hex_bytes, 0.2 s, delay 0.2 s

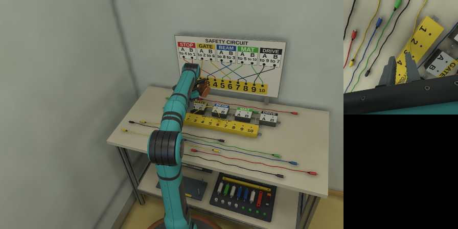R -29 980 1172, -11 99 -5, -38 0 92, 20. Base. Camera 1150, -9 66 75, 99 14 0

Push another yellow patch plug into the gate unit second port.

8AE92E7FB7AF6AE4DDD28800800800
